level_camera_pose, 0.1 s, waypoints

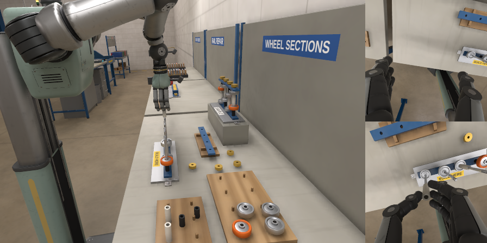R -97 284 970, 1 100 -2, -10 -2 -100, 12, tips 0 -15 145, 23 13 146, 0 14 147, -23 13 146. L -126 187 1244, 0 100 0, 18 0 -98, 126, tips 0 76 145, 23 -74 147, 0 -74 147, -23 -74 147. Base. Camera 488, -2 35 94, 100 5 0
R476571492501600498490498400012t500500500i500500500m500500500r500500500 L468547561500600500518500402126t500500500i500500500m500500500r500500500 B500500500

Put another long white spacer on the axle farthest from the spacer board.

R476580492501600500490500401000t500503499i500500501m500498499r500500501 B500500501
